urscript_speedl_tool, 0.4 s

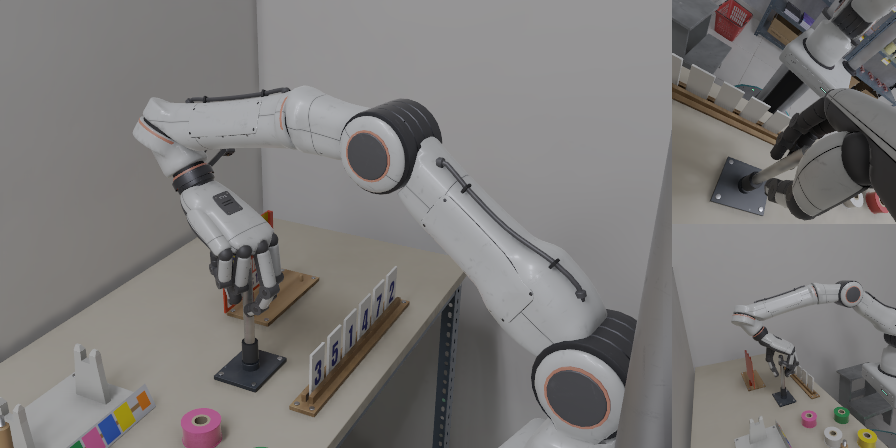R -139 635 1128, -2 100 0, 80 1 -60, 24, tips 22 44 176, 33 90 178, 8 88 177, -14 60 82, -31 58 75. Base. Camera 771, 0 41 91, 100 -1 0

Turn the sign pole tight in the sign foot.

speedl(in_tool([-0.003, 0.005, 0.001, 0.00, 0.00, -1.95]), a=5)
rq_move(204)
set_thumb([0.000, 0.000, 0.000])
set_index([0.002, -0.003, 0.000])
set_middle([0.000, -0.007, 0.000])
set_ring([0.001, -0.005, 0.020])
set_little([0.002, -0.004, 0.012])
set_base([0.000, 0.000, 0.000])
